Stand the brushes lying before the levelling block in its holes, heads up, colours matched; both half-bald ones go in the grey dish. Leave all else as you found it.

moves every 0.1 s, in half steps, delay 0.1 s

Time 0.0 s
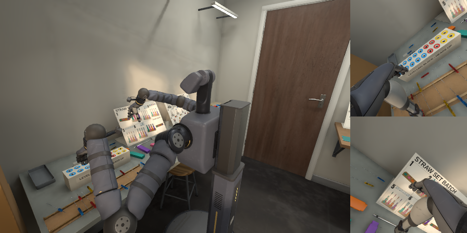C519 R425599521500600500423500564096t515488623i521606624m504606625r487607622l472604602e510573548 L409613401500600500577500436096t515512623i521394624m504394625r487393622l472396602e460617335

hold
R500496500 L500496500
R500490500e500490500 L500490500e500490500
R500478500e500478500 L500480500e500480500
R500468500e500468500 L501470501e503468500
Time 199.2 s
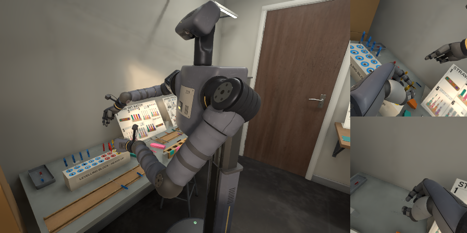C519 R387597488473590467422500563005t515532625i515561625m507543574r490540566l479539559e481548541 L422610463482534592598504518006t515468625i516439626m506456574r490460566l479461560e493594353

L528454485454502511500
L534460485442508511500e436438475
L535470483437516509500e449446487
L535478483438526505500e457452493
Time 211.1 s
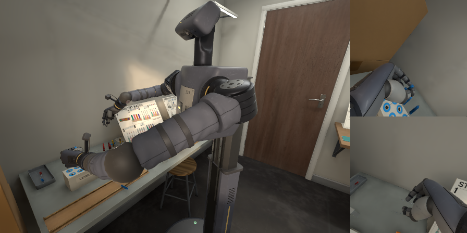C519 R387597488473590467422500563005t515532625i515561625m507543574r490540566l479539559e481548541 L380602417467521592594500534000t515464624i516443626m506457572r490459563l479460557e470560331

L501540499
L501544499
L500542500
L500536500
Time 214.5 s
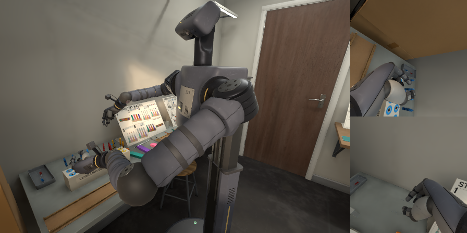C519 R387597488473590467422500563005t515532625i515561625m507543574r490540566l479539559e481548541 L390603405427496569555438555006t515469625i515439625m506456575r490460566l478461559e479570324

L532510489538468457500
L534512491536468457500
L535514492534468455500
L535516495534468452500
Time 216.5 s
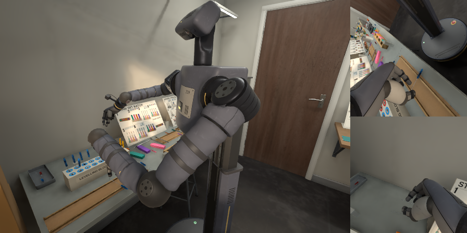C519 R387597488473590467422500563005t515532625i515561625m507543574r490540566l479539559e481548541 L432624402471596504430481431006t515469625i515439625m506456575r490460566l478461559e488587339

L536510515510466469500e515512493
L527510512506476479500e514510494
L517508508504486487500
hold
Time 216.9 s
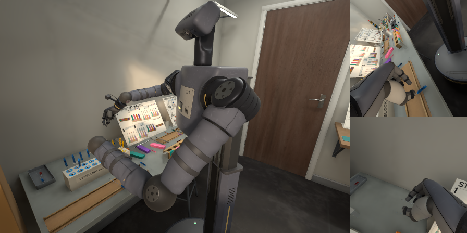C519 R387597488473590467422500563005t515532625i515561625m507543574r490540566l479539559e481548541 L440627405490599505446499416006t515469625i515439625m506456575r490460566l478461559e491589338

hold
L500498500500500500500
hold
hold
L500528500
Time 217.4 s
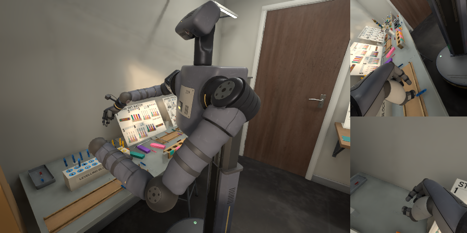C519 R387597488473590467422500563005t515532625i515561625m507543574r490540566l479539559e481548541 L440627405491599506447500415006t515469625i515439625m506456575r490460566l478461559e491589338

L500556500
L503570500
L501566501
L501556501
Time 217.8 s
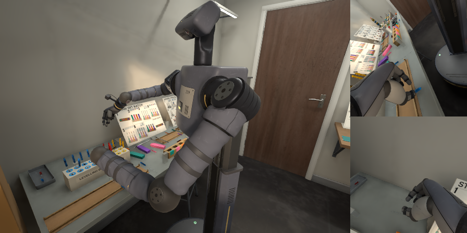C519 R387597488473590467422500563005t515532625i515561625m507543574r490540566l479539559e481548541 L441640405492599506447500415006t515469625i515439625m506456575r490460566l478461559e493592340

L500542500
L501528499
L500516500
L500506500
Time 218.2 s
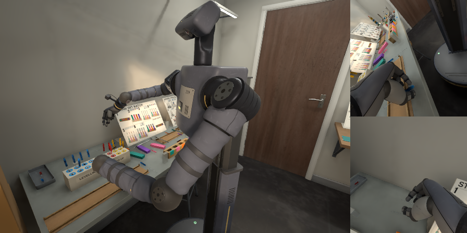C519 R387597488473590467422500563005t515532625i515561625m507543574r490540566l479539559e481548541 L441647405491599506447500415006t515469625i515439625m506456575r490460566l478461559e494593342

L500502500
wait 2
Lt500495500i500503501
Lt500494500
Li500505500
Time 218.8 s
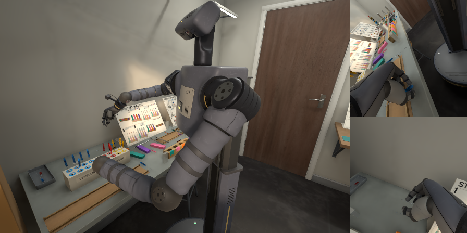C519 R387597488473590467422500563005t515532625i515561625m507543574r490540566l479539559e481548541 L441647405491599506447500415002t515465625i515440626m506456574r490460566l478461559e494593342

Lt500497499m500500499
Lt500497499i500504499m500500498r500500499l501500499
hold
Lm500500498r500499498l500499498
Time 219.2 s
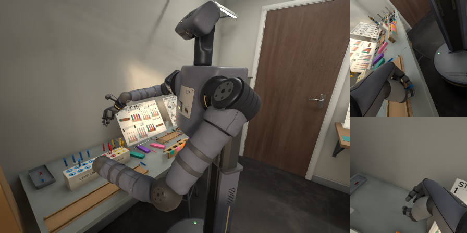C519 R387597488473590467422500563005t515532625i515561625m507543574r490540566l479539559e481548541 L441647405491599506447500415000t515464624i516442626m506456573r490460565l479461559e494593342

hold
hold
Li500503499
hold
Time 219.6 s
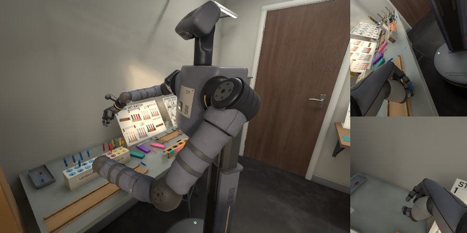C519 R387597488473590467422500563005t515532625i515561625m507543574r490540566l479539559e481548541 L441647405491599506447500415000t515464624i516443626m506456572r490459563l478460557e494593342

hold
hold
L500496500
L500490500
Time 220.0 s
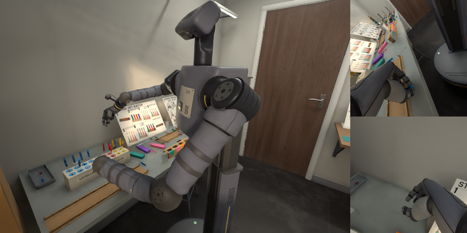C519 R387597488473590467422500563005t515532625i515561625m507543574r490540566l479539559e481548541 L441647405491599506447500415000t515464624i516443626m506456572r490459563l478460557e494593342

L500482500
L501474499
L500466500
L500464500
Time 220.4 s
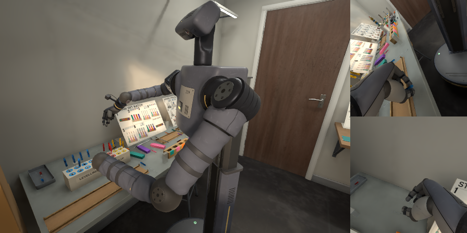C519 R387597488473590467422500563005t515532625i515561625m507543574r490540566l479539559e481548541 L441641405491599506447500415000t515464624i516443626m506456572r490459563l478460557e493592340

L500476500
hold
hold
hold
L490476496505492494500
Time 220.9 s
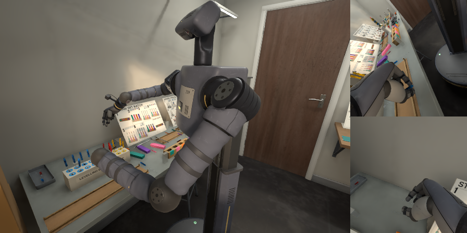C519 R387597488473590467422500563005t515532625i515561625m507543574r490540566l479539559e481548541 L441638405491599506447500415000t515464624i516443626m506456572r490459563l478460557e493592340

L479450491510482487500
L463434487518470478500
L453430486525460471500
L447430486529456464500
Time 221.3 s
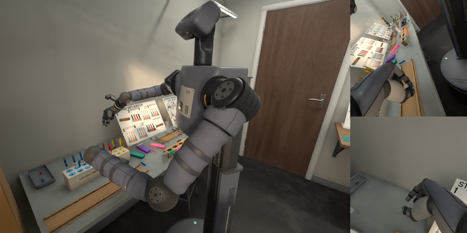C519 R387597488473590467422500563005t515532625i515561625m507543574r490540566l479539559e481548541 L435628404501599515462514408000t515464624i516443626m506456572r490459563l478460557e490589339

L446434487530456462500
L445442489530454462500
L443448490530454462500
L442452492529454461500
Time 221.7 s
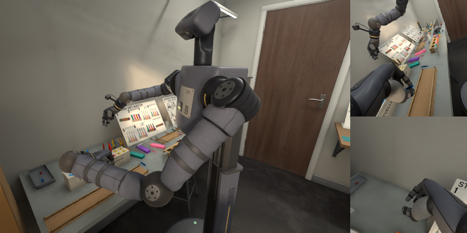C519 R387597488473590467422500563005t515532625i515561625m507543574r490540566l479539559e481548541 L424614402519590540502540408000t515464624i516443626m506456572r490459563l478460557e487587341

L442456495530454460500t501497499i500502499m500500499
L442462495530454460500e493494496
L442464497530454460500e497496494
L441466499529454458500e500498494
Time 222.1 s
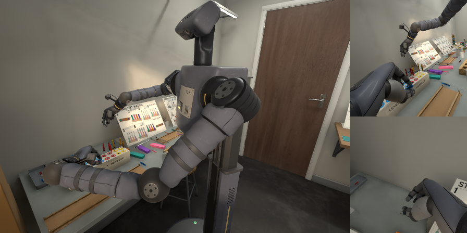C519 R387597488473590467422500563005t515532625i515561625m507543574r490540566l479539559e481548541 L412604402526571566544552427000t515464624i516443625m506456571r490459563l478460557e485585341

L441470502529454458500e503502497
L442476503526454458500
L442478506526456458500e510510504
L442480509526456458500e507508501
